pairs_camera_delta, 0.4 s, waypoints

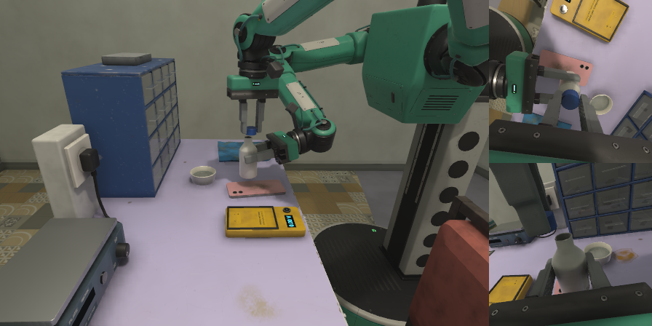R 6 -20 730, -96 26 -14, -23 -36 90, 45. L 16 -86 686, -3 91 41, -96 10 -27, 27. Camera 375, 3 -91 -41

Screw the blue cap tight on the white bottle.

R: position x=+3 y=+4 z=+1 rotation rx=+2.4 ry=+0.1 rz=+2.4 grip=-10 | L: position x=+0 y=+1 z=+1 grip=-10
